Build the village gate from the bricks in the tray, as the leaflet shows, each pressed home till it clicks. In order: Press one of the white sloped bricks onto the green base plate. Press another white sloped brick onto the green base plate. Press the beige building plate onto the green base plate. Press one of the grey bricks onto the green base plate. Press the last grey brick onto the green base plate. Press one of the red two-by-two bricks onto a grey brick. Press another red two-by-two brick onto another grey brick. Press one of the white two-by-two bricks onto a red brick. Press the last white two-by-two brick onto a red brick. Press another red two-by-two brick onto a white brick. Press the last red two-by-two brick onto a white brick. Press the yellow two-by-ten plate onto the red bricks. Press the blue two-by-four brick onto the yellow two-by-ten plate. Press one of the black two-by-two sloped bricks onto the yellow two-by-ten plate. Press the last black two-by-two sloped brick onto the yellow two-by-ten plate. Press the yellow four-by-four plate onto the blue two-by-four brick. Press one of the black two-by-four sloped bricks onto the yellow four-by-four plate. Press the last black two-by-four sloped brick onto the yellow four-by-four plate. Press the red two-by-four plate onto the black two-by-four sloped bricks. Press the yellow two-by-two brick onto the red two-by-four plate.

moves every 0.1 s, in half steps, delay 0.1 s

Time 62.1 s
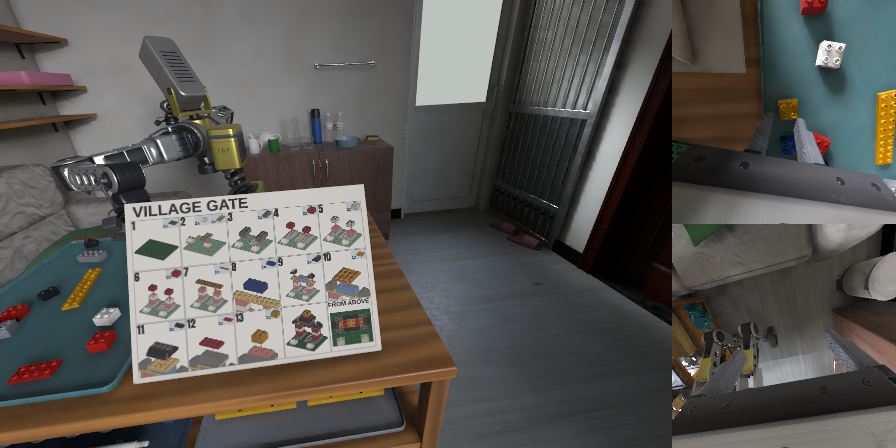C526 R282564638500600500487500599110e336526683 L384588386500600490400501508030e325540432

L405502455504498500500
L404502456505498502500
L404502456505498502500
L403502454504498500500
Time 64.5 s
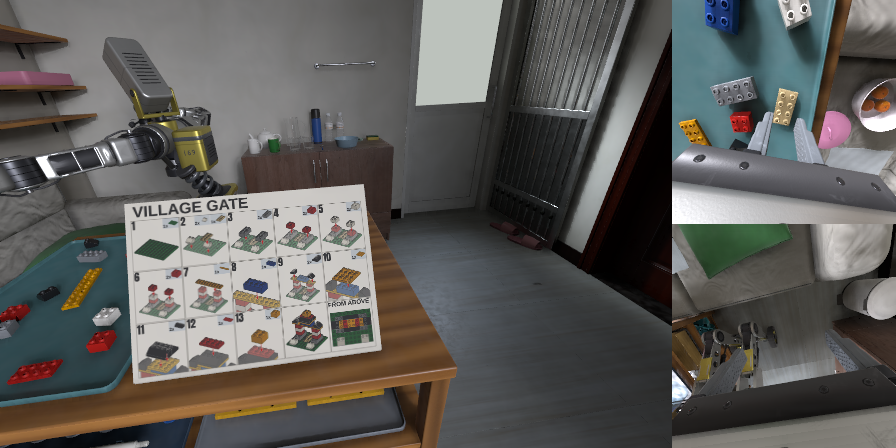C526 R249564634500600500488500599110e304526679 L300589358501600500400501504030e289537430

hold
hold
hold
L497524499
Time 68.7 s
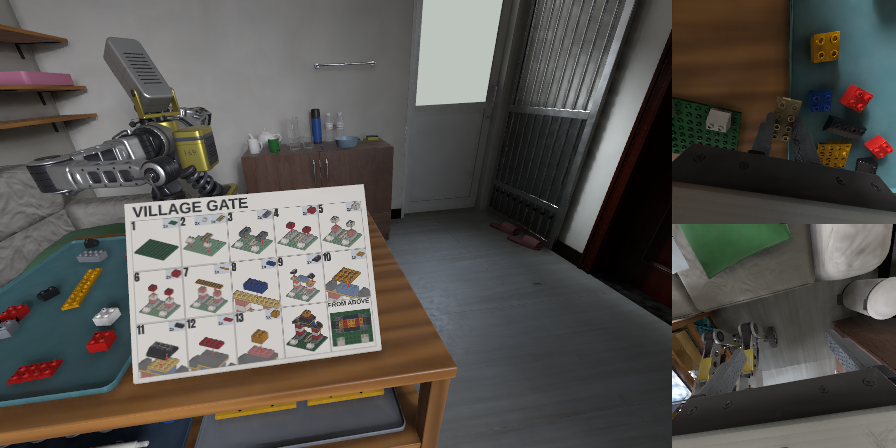C526 R250564635500600500488500599110e305526679 L398590412500600500401500511025e324537420

L596498551
L597500553500502500500
L594500552499502498500
L590498550
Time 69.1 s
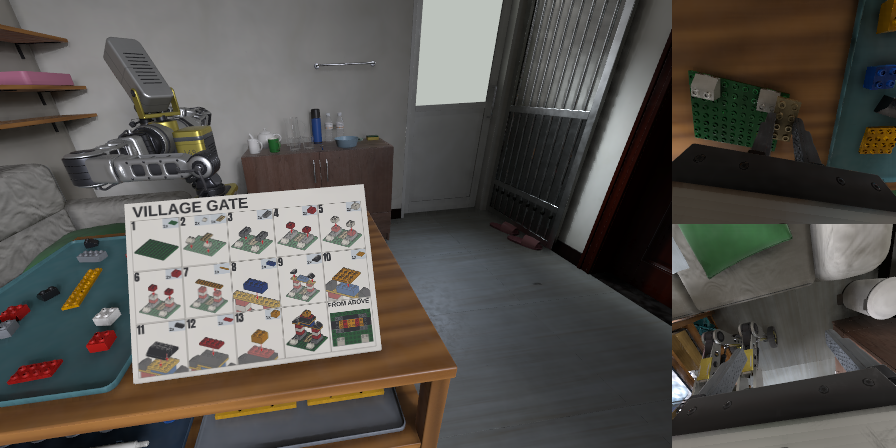C526 R250564635500600500488500599110e305526679 L418590423499600500401499512025e344534422

L583498545e580486535
L564498535500502500500
L546498524
L523500512
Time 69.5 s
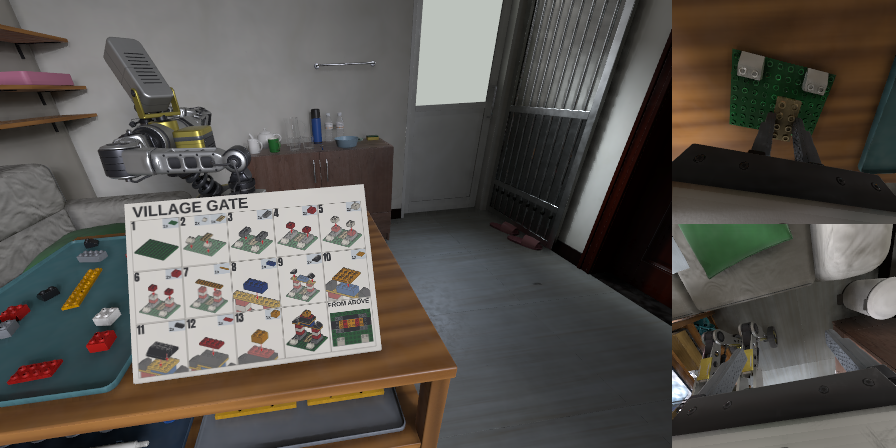C526 R250564635500600500488500599110e305526679 L434590432499600500401499513025e361532429

hold
hold
hold
L500500500
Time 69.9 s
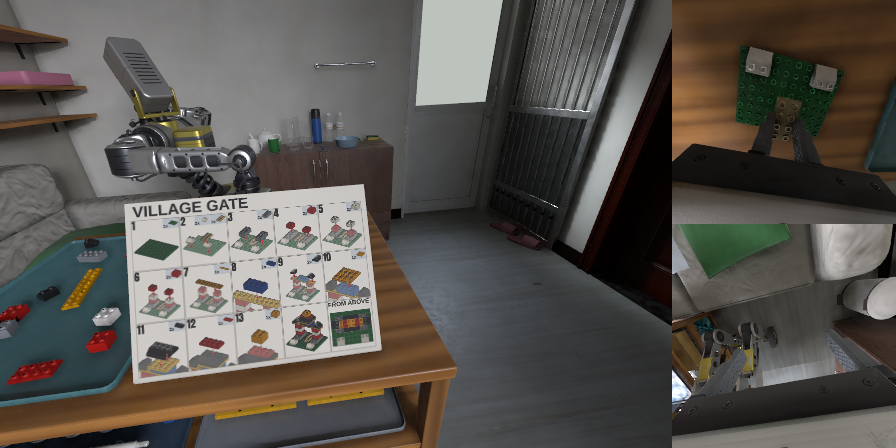C526 R250564635500600500488500599110e305526679 L436590433499600500401499513025e364532431

hold
L500508500499500498500
L502524499
L502534499
L502534499502500499500
L500528500
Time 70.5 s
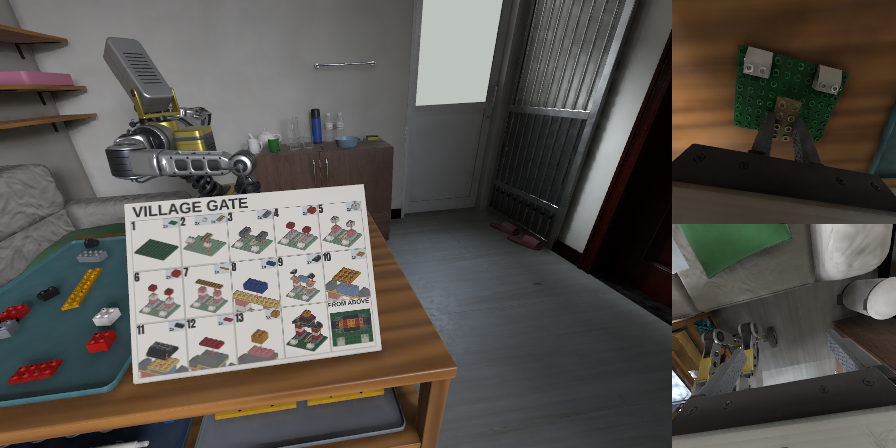C526 R250564635500600500488500599110e305526679 L436594433500600500401500513025e364533431

L500520500
L500512500
hold
L500502500
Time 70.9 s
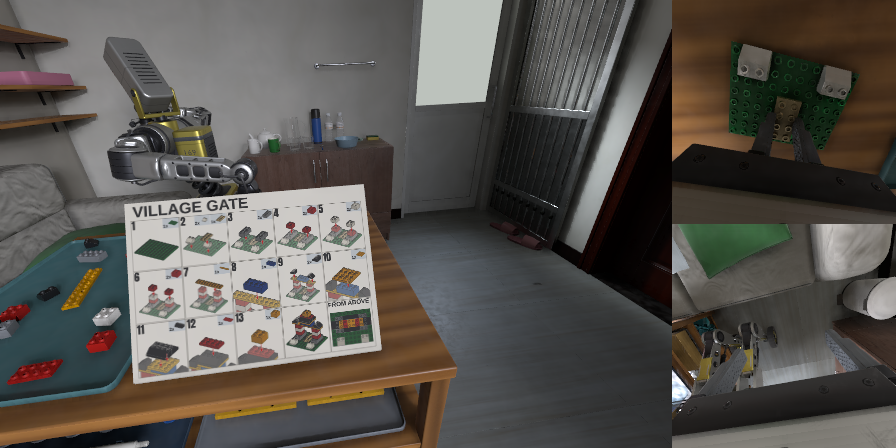C526 R250564635500600500488500599110e305526679 L436598433501600500401501513025e364534431

hold
L500500500
L500500500
L500504500
L500508500
L500510500
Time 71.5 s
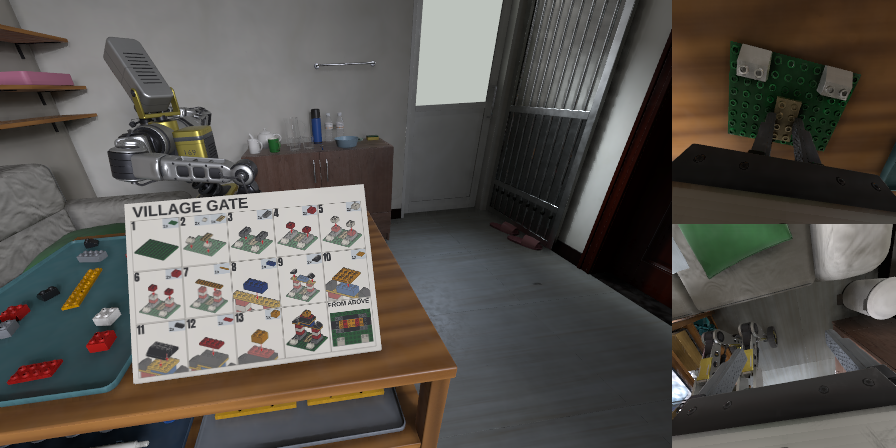C526 R250564635500600500488500599110e305526679 L436599433501600500401501513025e364534431

L500512500
L500520500
L500528500
L500534500
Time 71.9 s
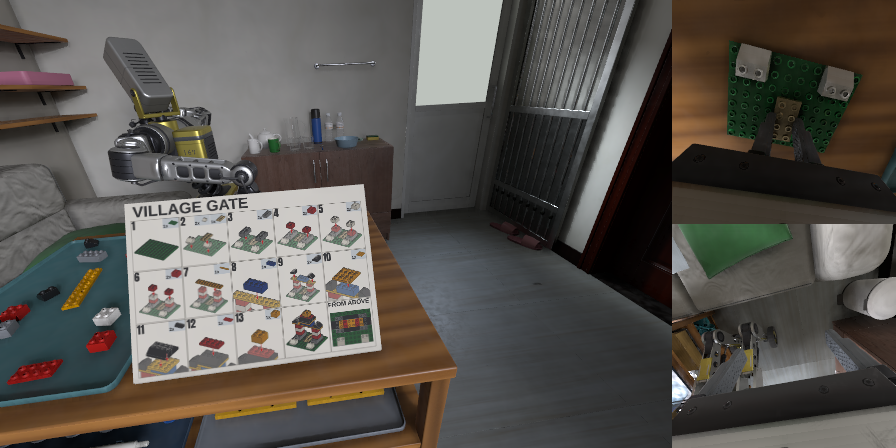C526 R250564635500600500488500599110e305526679 L436600433501600500401501513025e365535431

L500534500
hold
hold
hold
L500516500
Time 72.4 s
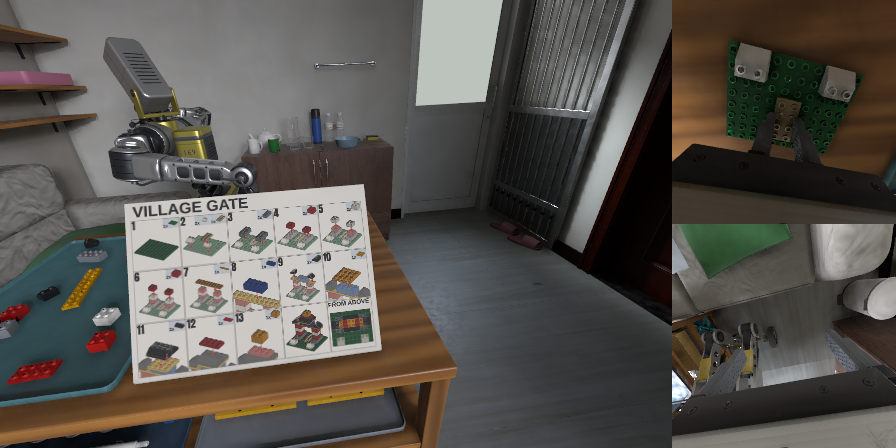C526 R250564635500600500488500599110e305526679 L436600433501600500401501513025e365535431

L500502500500500500500
L500498500
L500498500500500500510
L500498500500500500509
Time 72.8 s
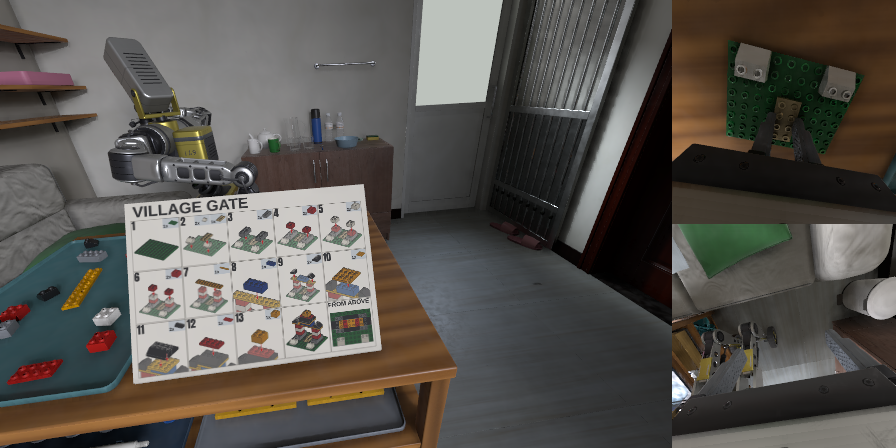C526 R251564635500600500488500599110e305526679 L437600433501600500401501513025e364535431

hold
hold
L498496501
L496480498
L488462491500504500500
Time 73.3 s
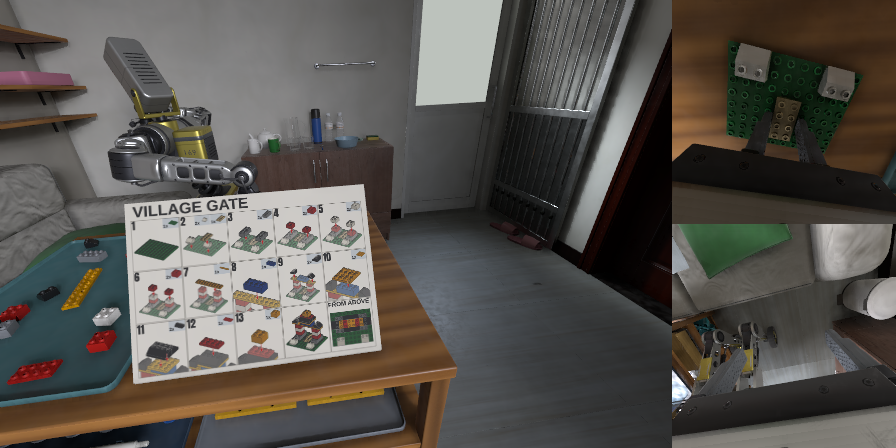C526 R250563635500600500488500599110e305526679 L436600433501600500401501513034e364535431

L462460473500512500500
L433472455500518500500
L417486443500522500500
L414494441500522500513
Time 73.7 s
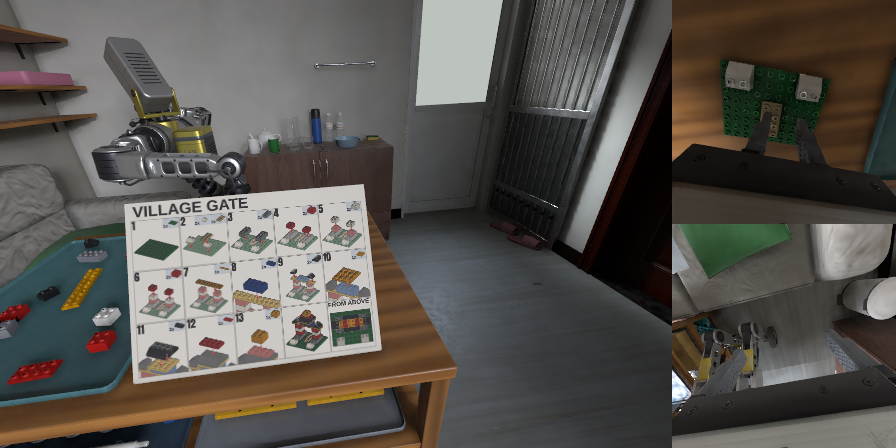C526 R250563635500600500488500599110e305526679 L429593427501600500402501521034e356533426

L411496440499522503500
L410498438501522502500
L413498439500522500500
L411498440500522500500
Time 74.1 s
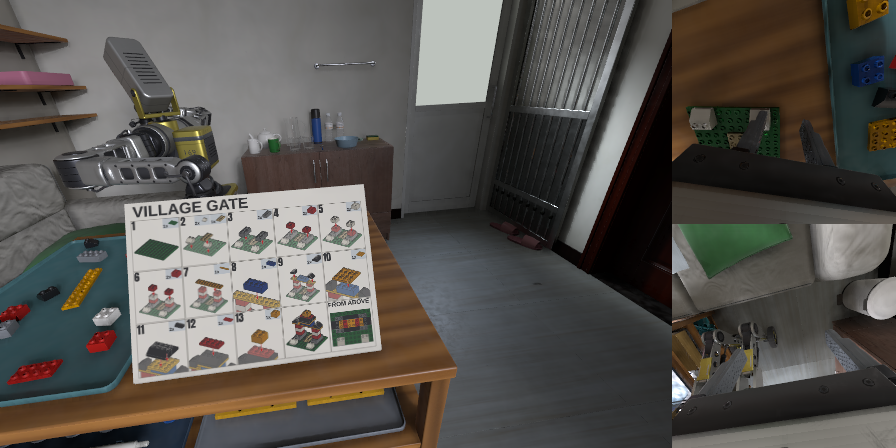C526 R250563635500600500488500599110e305526679 L410591415501600500407501536047e337535421

L411498440501522502500
L411498440501522502500
L413498439499522503500e431514507
L411500440498522501500
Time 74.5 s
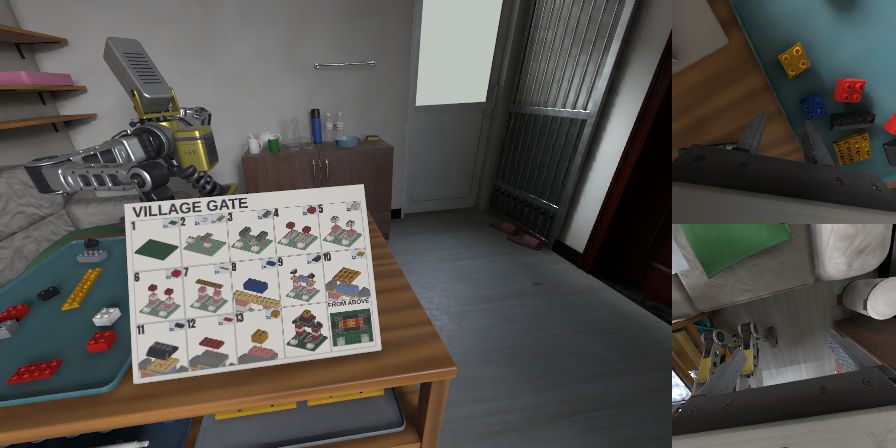C526 R250563635500600500488500599110e305526679 L391591402501600500414501551047e321537420

L411500440500524500500
L410498438501524502500
L413496439501522502500
L413498439500522500500
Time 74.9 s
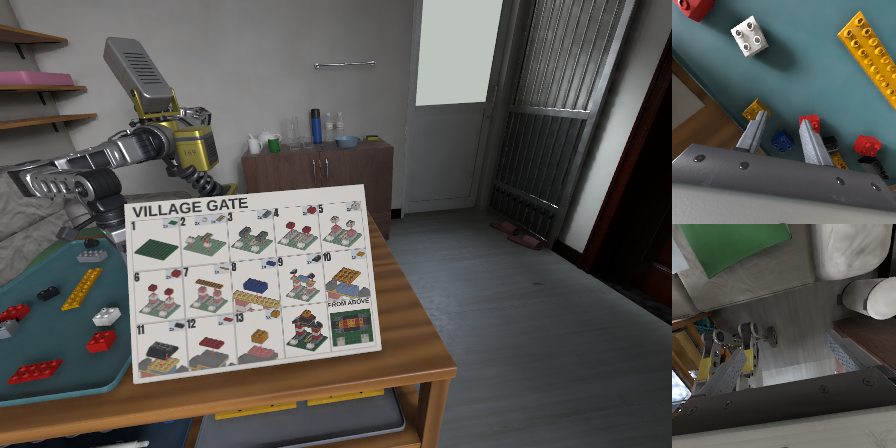C526 R250564635500600500488500599110e305526679 L372590389500600500424501565047e308539423

L411498440498522501500
L411498440498522501500
L411498440500522500500e477504508
L413498439500522500500e485504506
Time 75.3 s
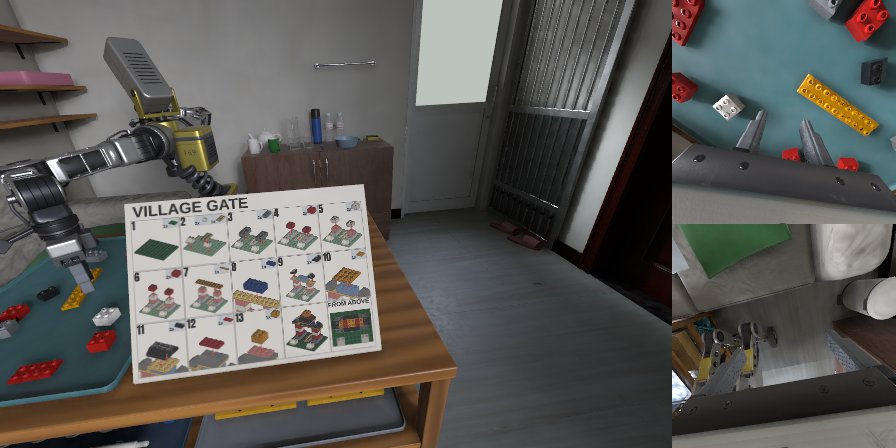C526 R250564635500600500488500599110e305526679 L353590376500600499436500576047e300539425

L413498439501522502500e497502502
L414498441498522501500e501496497
L417498443498522501500
L425498448498520501500
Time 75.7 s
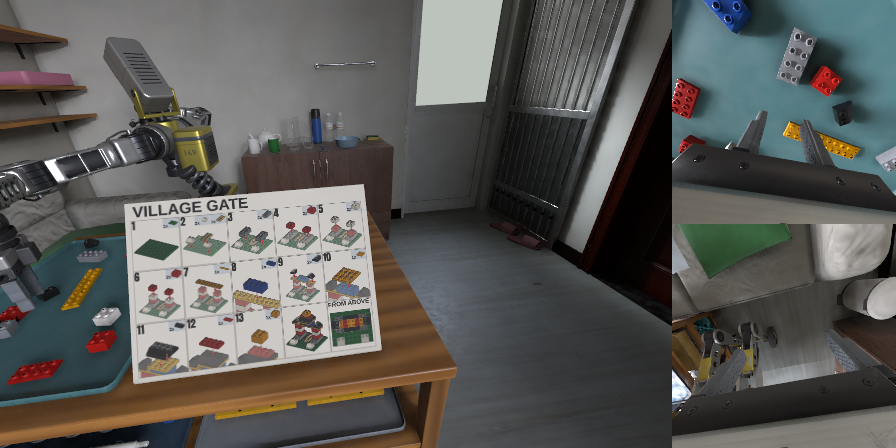C526 R250564635500600500488500599110e305526679 L334589364500600500449500586047e298540426

L445498460500514500500
L461498472498510501500
L479500484
L492500493
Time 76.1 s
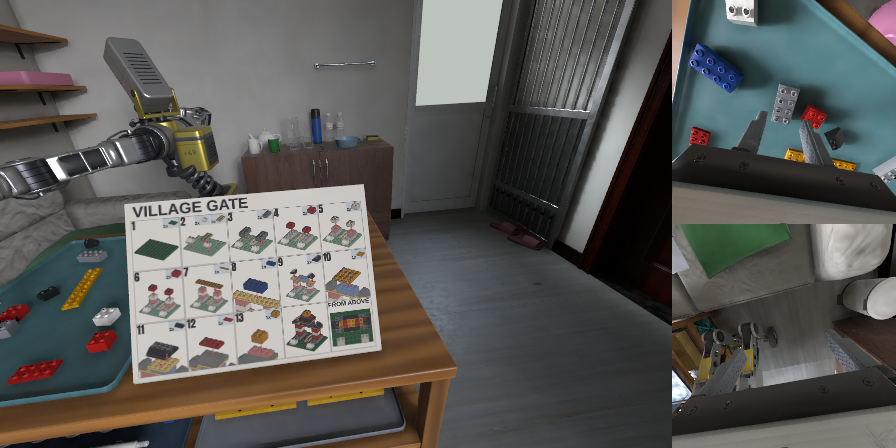C526 R250563635500600500488500599110e305526679 L321589355500600500459500591047e302538424

hold
L500500500500500500500
hold
L501504502
L503524501
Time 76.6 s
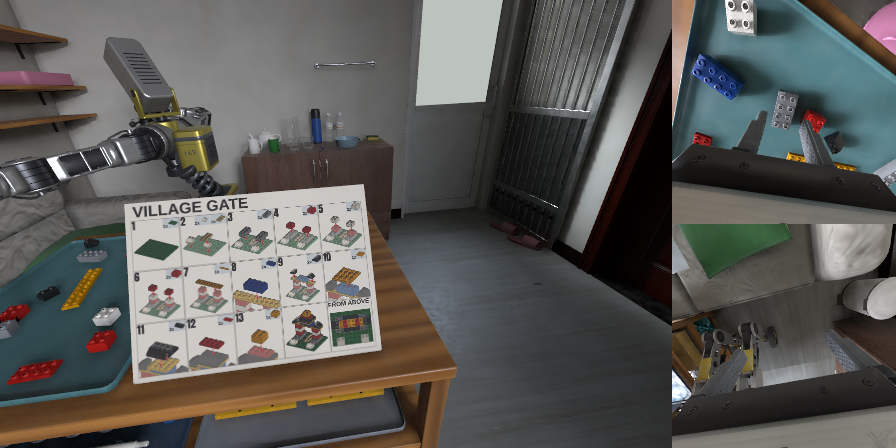C526 R250564635500600500488500599110e305526679 L320589354500600500460500592047e302538424

L502542499502502499500
L500544500
L500532500
L500522500
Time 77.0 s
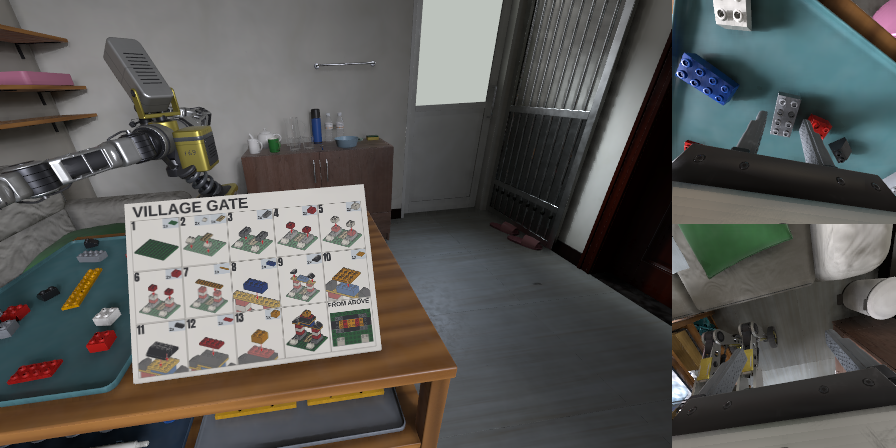C526 R250563634500600500488500599110e305526679 L320596354500600501461500592047e303540424

L500516500
L500510500
L500506500
hold
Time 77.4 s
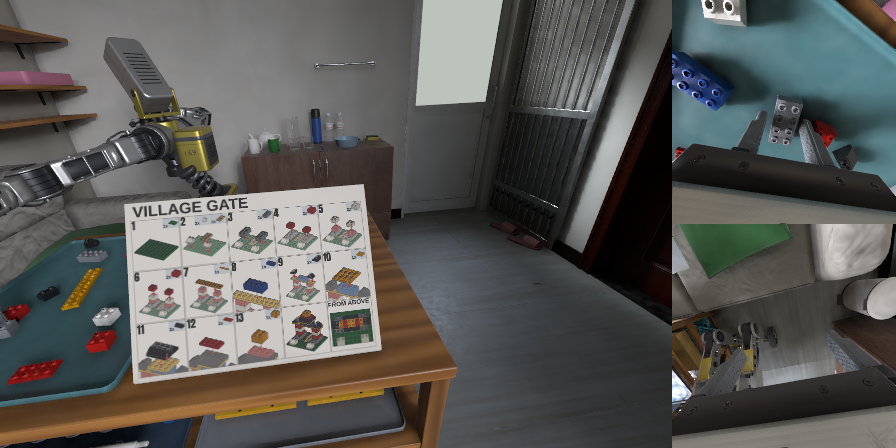C526 R250564635500600500488500599110e305526679 L320600354500600500461500592047e303542424

hold
L500500500500500500460
L500500500500500500460
L500500500500500500460
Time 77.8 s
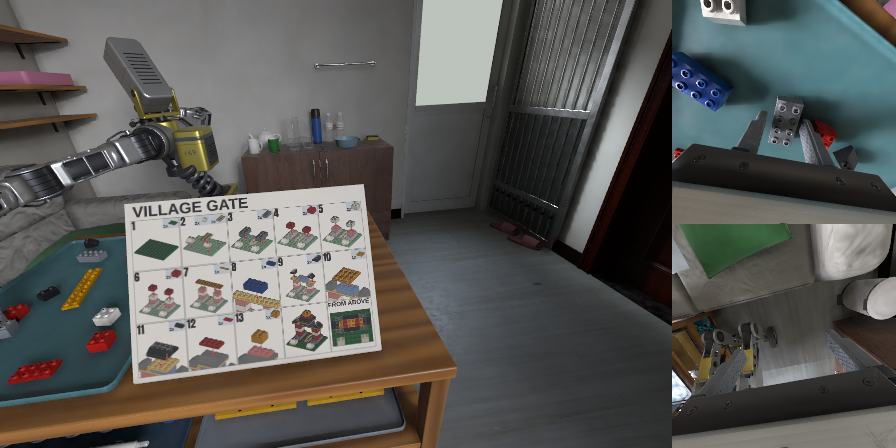C526 R250564635500600500488500599110e305526679 L320600354500600500461500592041e303542424

hold
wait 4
L502476503500498500500
L509456508500496500500
L536454528500488500500
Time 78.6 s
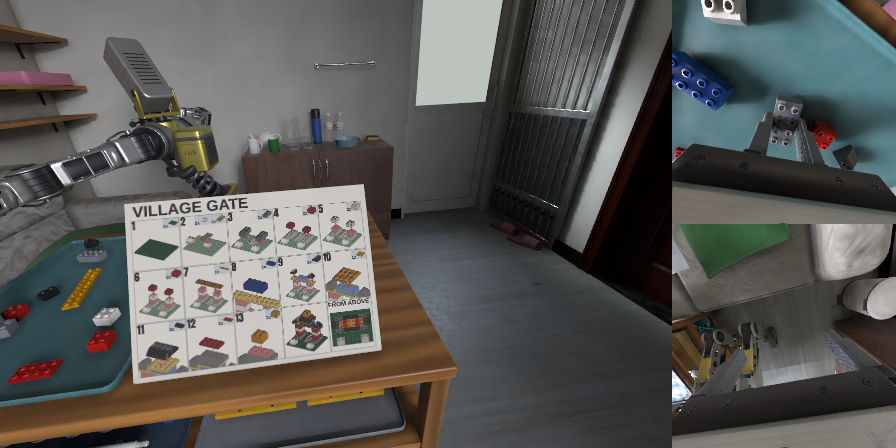C526 R250563634500600500488500599110e305526679 L321599354500600500460500592031e303542424

L564468549501480502500
L581484562501476502500
L585494569500476500500
L588498570502476499500e495510503
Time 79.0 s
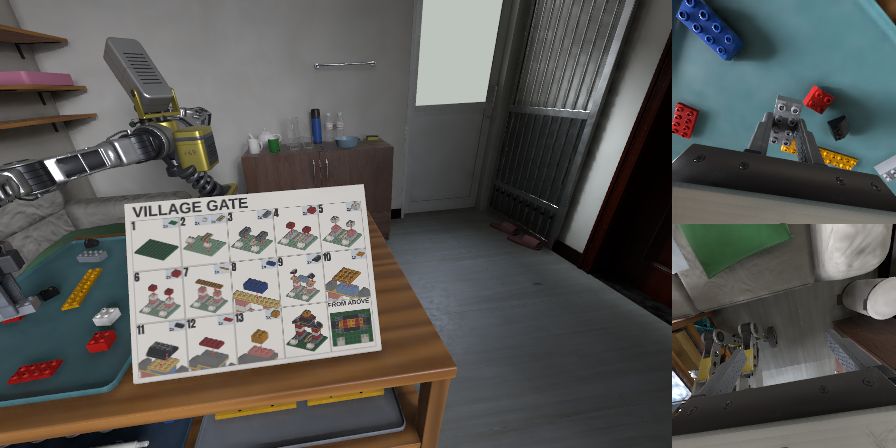C526 R250564635500600500488500599110e305526679 L332591363499600500449500586031e297539426

L587498568502476499500e506514499
L589498567502474499500e517506493
L589500567502474499500e519502494
L587500568502476499500
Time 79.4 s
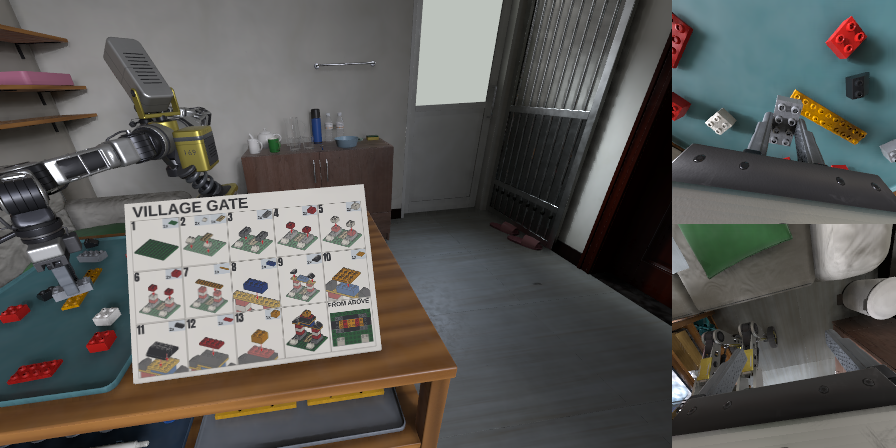C526 R250563635500600500488500599110e305526679 L351591377499600500434500575031e298541426

L589498567502476499500
L587498568500476500500
L587498568500476500500
L587498568500476500500
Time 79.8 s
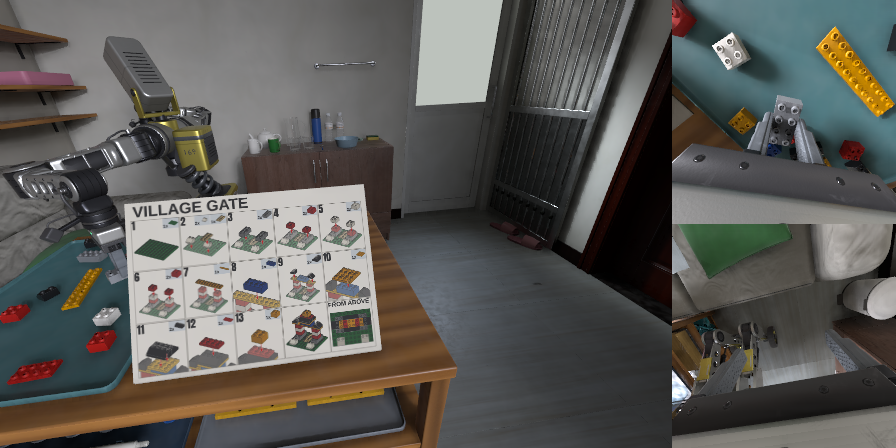C526 R250564635500600500488500599110e305525679 L369590392499600500422500562031e305540423

L587498568502474499500
L586498566502474499500
L586498566500476500500
L586498566499476498500
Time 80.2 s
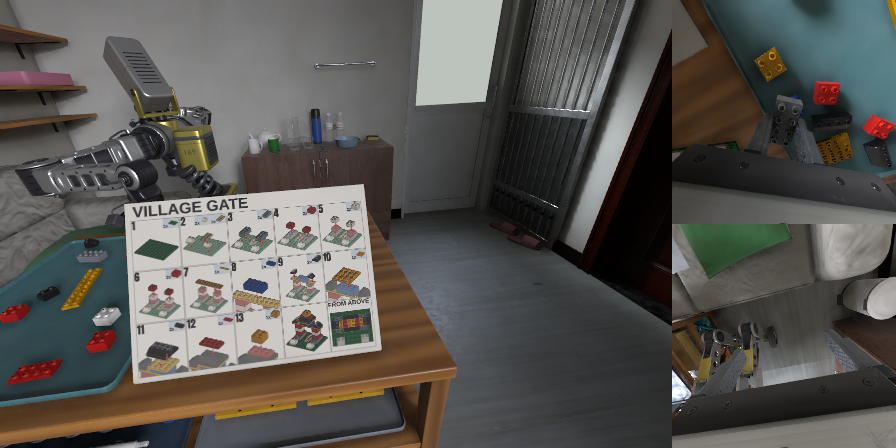C526 R250564635500600500488500599110e305525679 L388590406499600500412499547031e317538421

L587498568499476498500
L586498566500476500500
L586498566500476500500
L581498562502476499500
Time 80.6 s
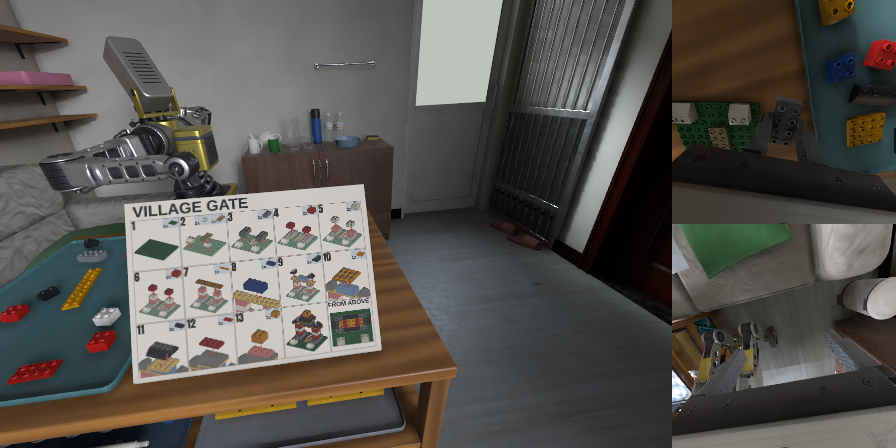C526 R250564635500600500488500599110e305525679 L406590420499600499405500531031e334535421

L574498557502478499500
L558498545500484500500
L541500532499488498500
L522500515
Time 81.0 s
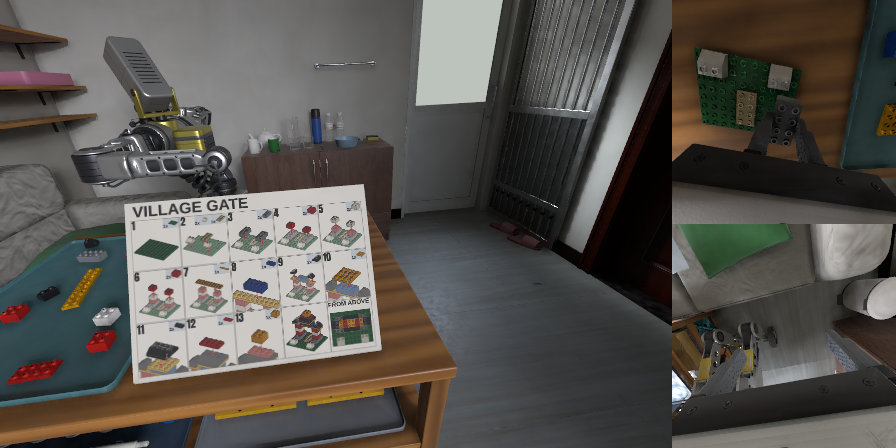C526 R250564635500600500488500599110e305525679 L422589433499600500401499515031e350533424

hold
hold
hold
L500514500
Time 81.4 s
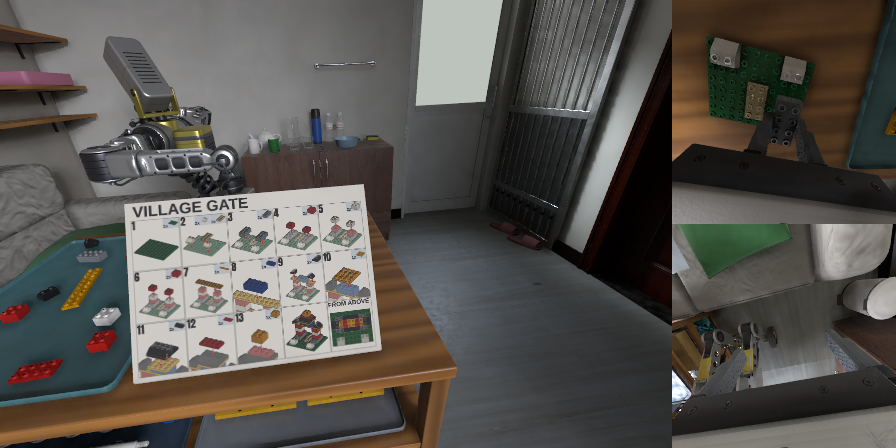C526 R250564635500600500488500599110e305525679 L424589434500600500401500513031e353533425

L503530501502502499500
L503536501
L500532500
L500524500
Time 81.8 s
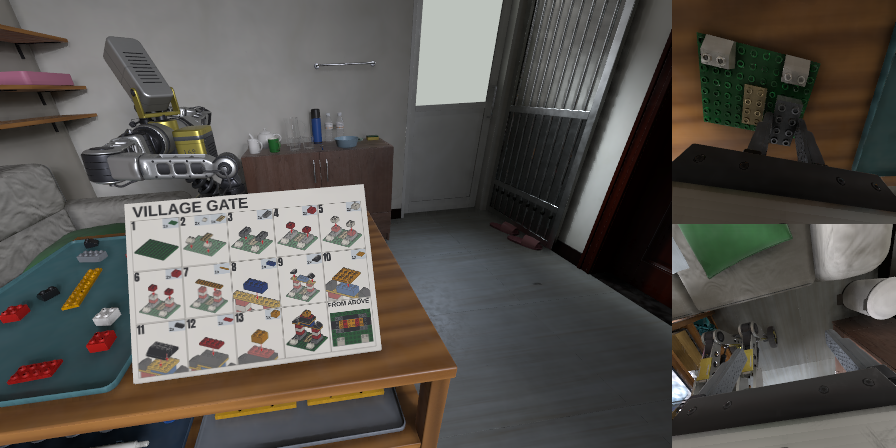C526 R250564635500600500488500599110e305525679 L425595435500600500401500514031e353533425

L500516500
L500508500
hold
hold
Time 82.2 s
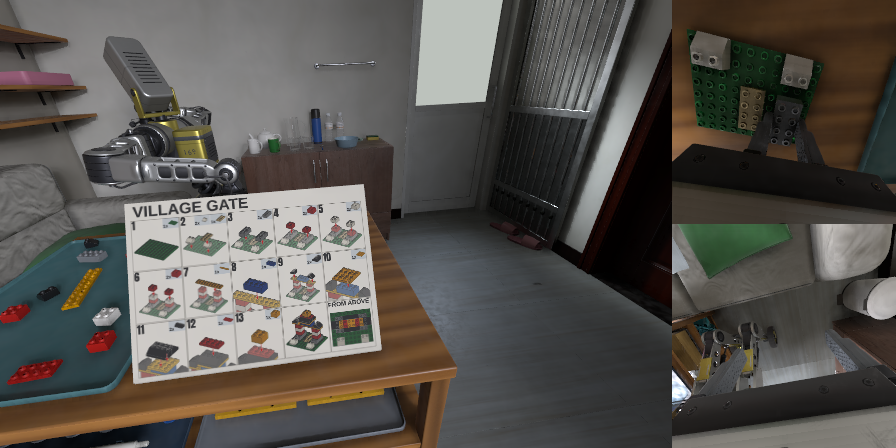C526 R250564635500600500488500599110e305525679 L425598435500600500401500514031e353534425

hold
L500502500
L499502498
hold
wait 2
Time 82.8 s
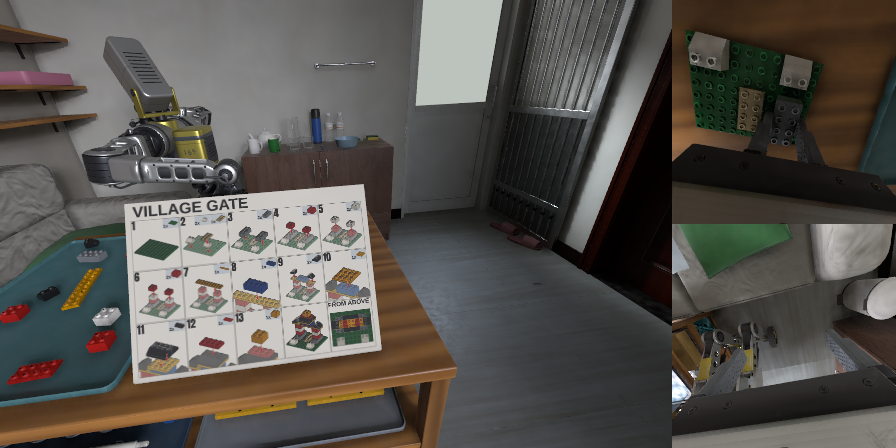C526 R250564635500600500488500599110e305525679 L425598434500600500401500514031e353534425

L500502500
L500504500
L500508500
L501510502
L500516500
L500524500
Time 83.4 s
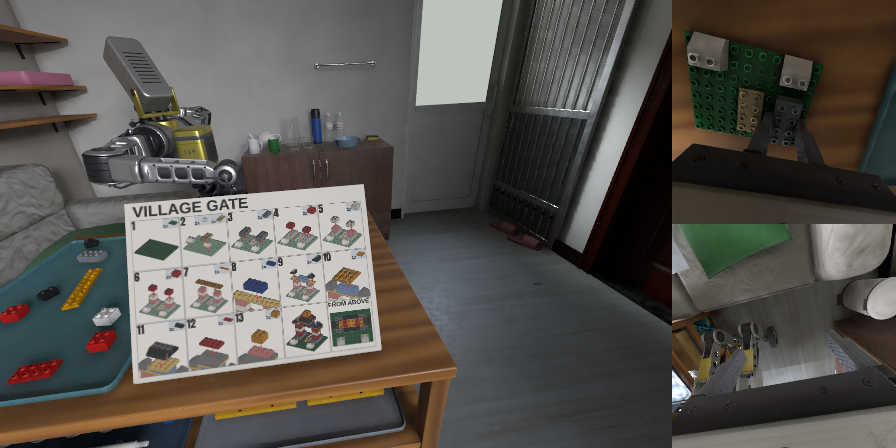C526 R250564635500600500488500599110e305525679 L425599434501600501401500514031e353534425

L500532500
L500538500
L500540500
hold
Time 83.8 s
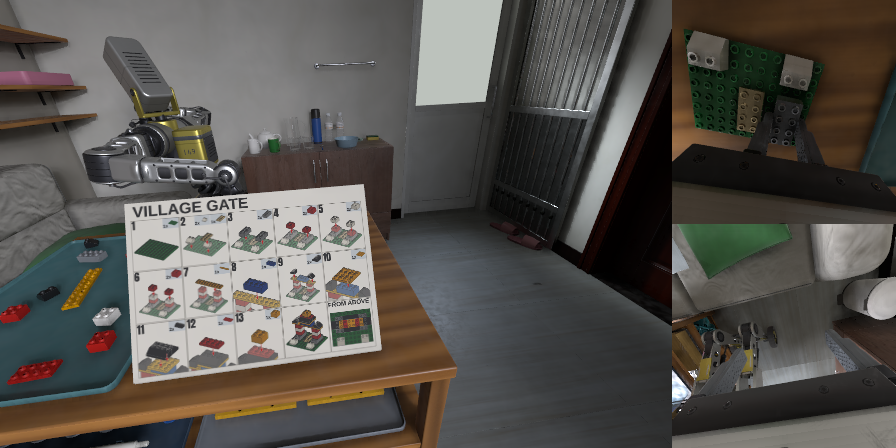C526 R250564635500600500488500599110e305525679 L425600434501600500401501514031e354534425

hold
L500516500
L500504500
L500500500
L498500501500500500510
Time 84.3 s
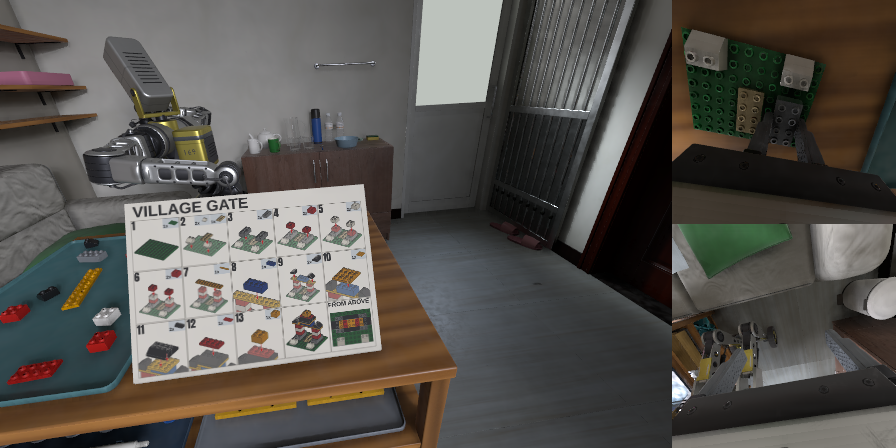C526 R250564635500600500488500599110e305525679 L425600434501600500401501514031e353535425

hold
L500500500
hold
L500496500
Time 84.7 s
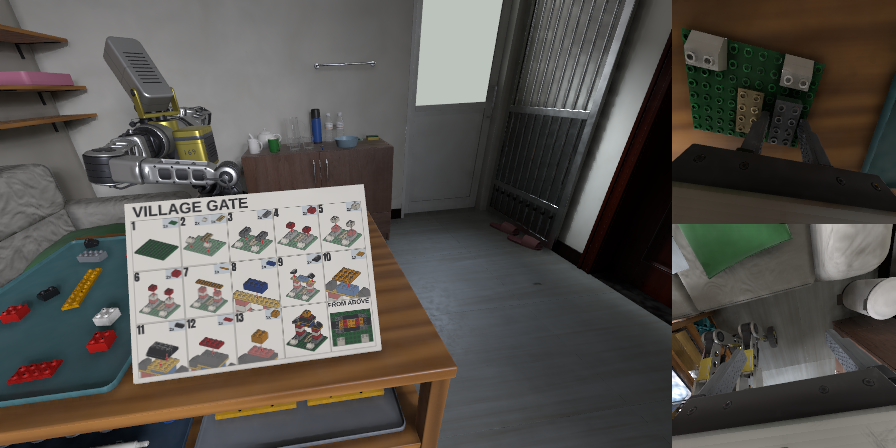C526 R250563635500600500488500599110e305525679 L425600434501600500401501514041e353535425

L500474500
L496452500500496500500
L469446499500482500500
L440454495500468500500
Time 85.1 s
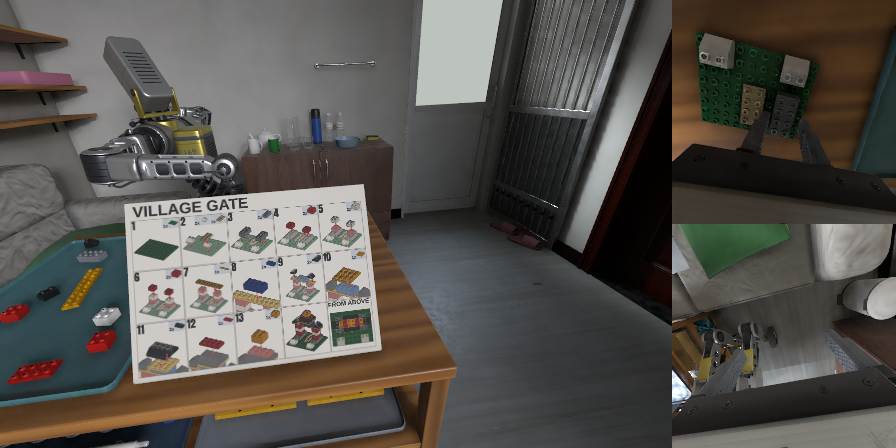C526 R250563635500600500488500599110e305525679 L424593435501600500401501511041e352534425

L420470493500462500500
L412484495501462502522
L409494494499460503500
L408500492500460500500e412520495
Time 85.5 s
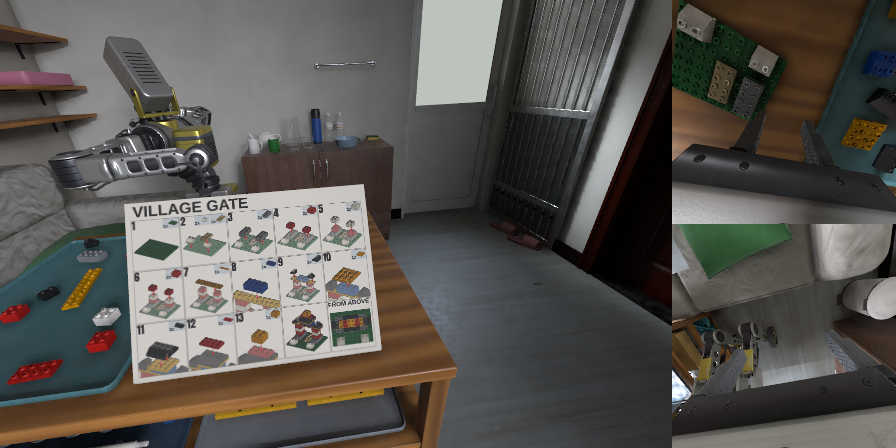C526 R250563635500600500488500599110e305525679 L407587433501600500401501484062e337535421

L408502492500460500500e408526499
L409502494501462502500
L409502494501462502500
L408504492501462502500
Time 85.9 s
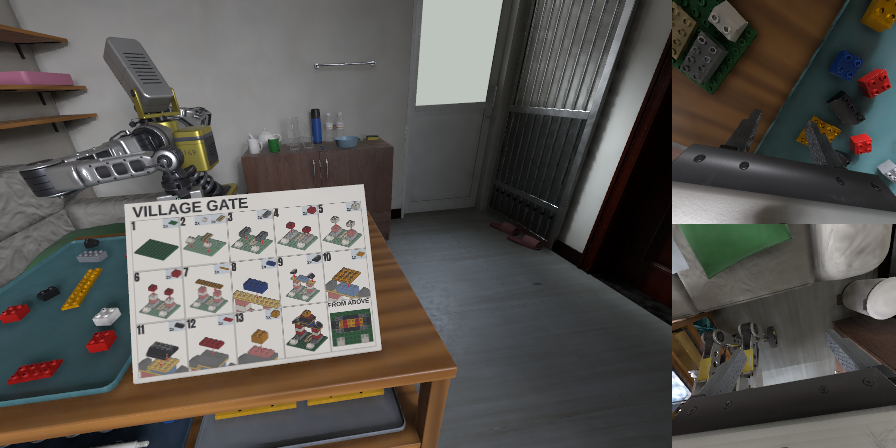C526 R250563635500600500488500599110e305526679 L387588432501600500410501456063e318539421

L407504493499460503500
L409502494498460501500
L409502494500462500500
L408502492501462502500
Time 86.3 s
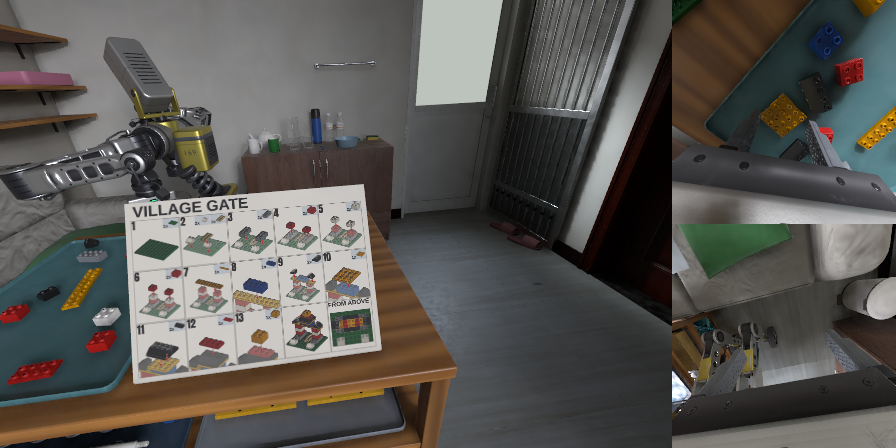C526 R250563635500600500488500599110e305526679 L368588430501600499426500432063e298542426

L408502492501460502500
L409502494501460502500e412486559
L409502494500460500500e418480567
L409502494500460500500e422488574
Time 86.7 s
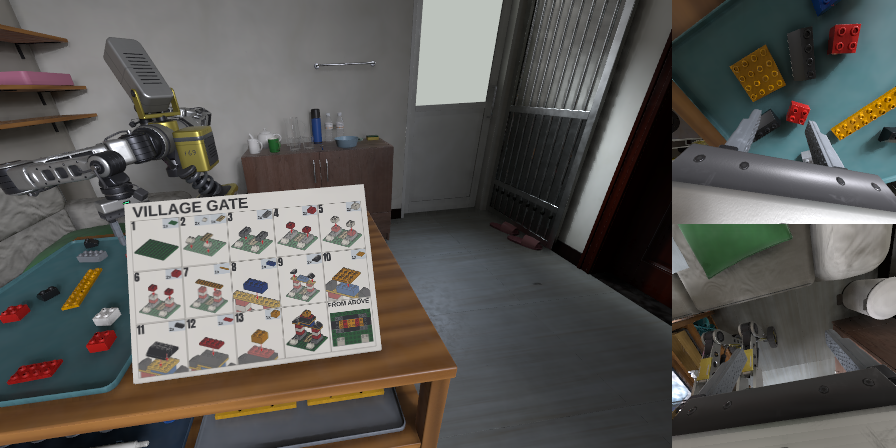C526 R250564635500600500488500599110e305526679 L348589429500600500449500414063e279542437

Re502496499 L410502491500460500500e432498580
L408502492501462502500e438504581
L411502493499462503500
L414504494498462501500
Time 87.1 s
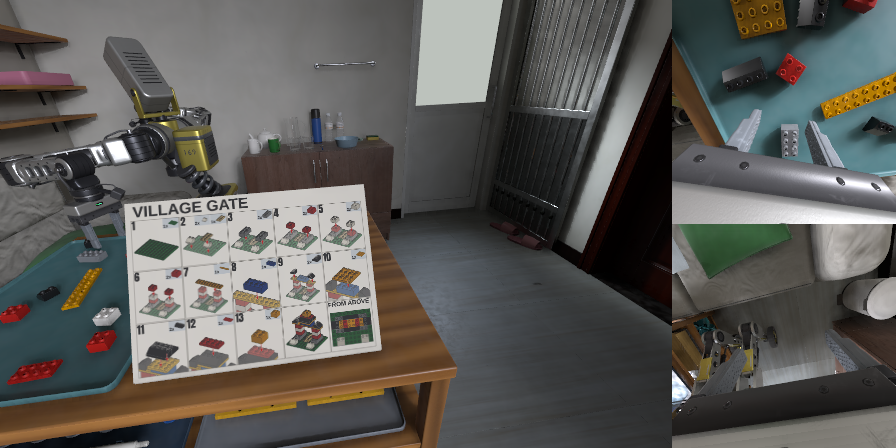C526 R250563635500600500488500599110e305526679 L329589428500600500475500403063e264541454

L428502495500468500500
L445500497500476500500
L471500498
L490500499501496502500
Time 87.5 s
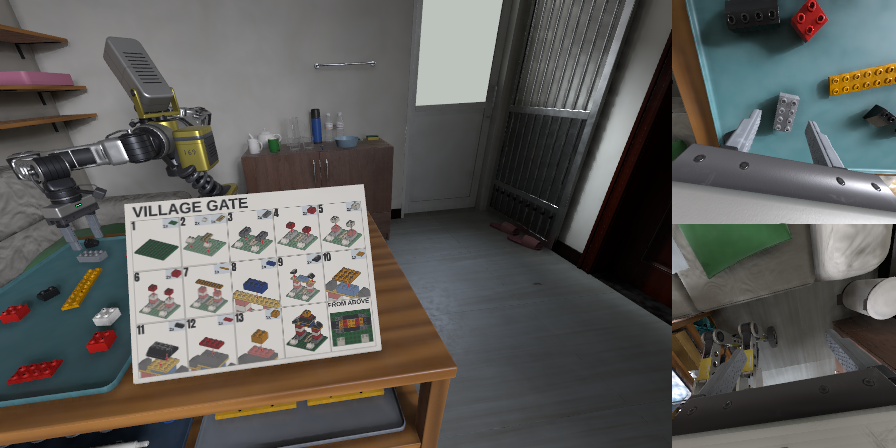C526 R250564635500600500488500599110e305526679 L315589427501600500496500400063e257540468

hold
hold
L501524497
L500546496498500501500
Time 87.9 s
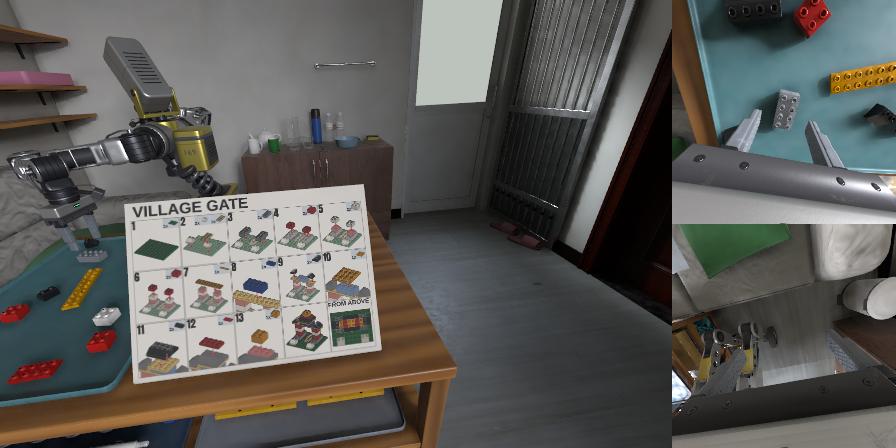C526 R250564635500600500488500599110e305526679 L315589427500600500496500400063e256540469

L500546496
L499532498
L500522500
L500516500
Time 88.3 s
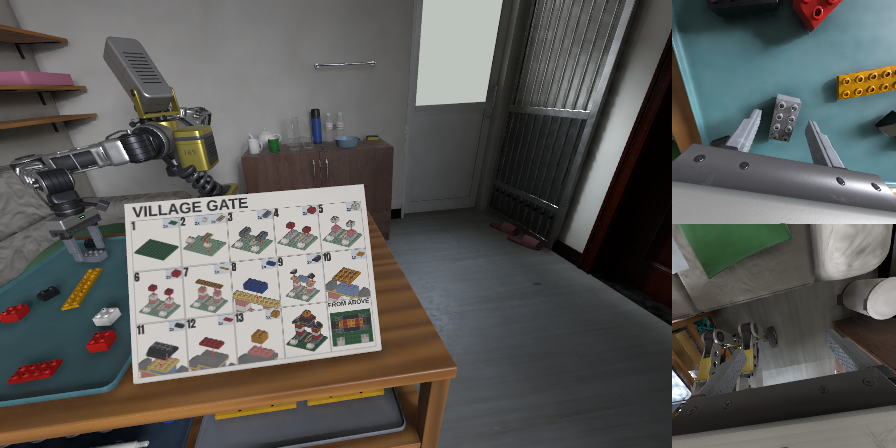C526 R250564635500600500488500599110e305526679 L314598426500600500496500400063e257544469

L500510500
L500506500
hold
hold
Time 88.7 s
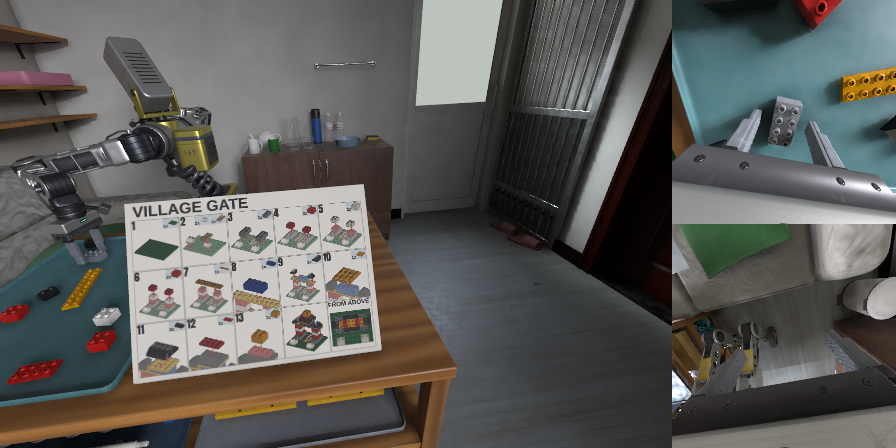C526 R250564635500600500488500599110e305526679 L314600426500600500496500400063e257545469

L500500500500500500460
L500500500500500500460
L500500500500500500460
L500500500500500500490
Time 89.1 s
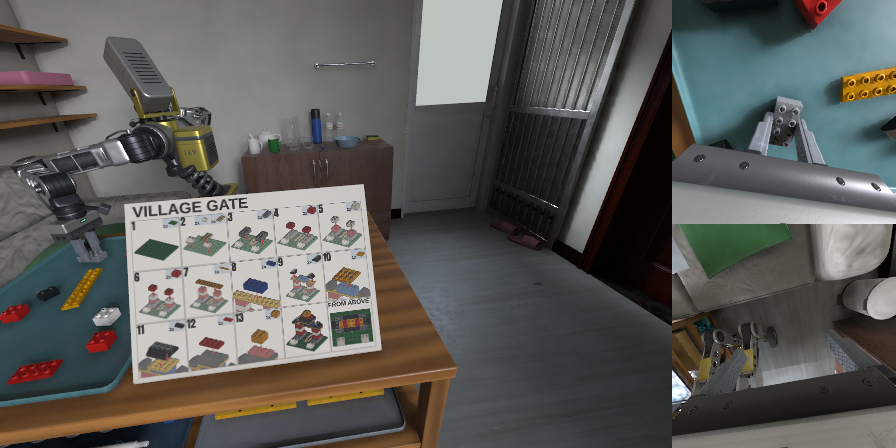C526 R250564635500600500488500599110e305526679 L314600426500600500496499400030e257545469

L500500500500500500490
L500500500500500500490
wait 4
L504476500500502500500
L516454500500508500500
L549454502500520500500
L584470503500532500500
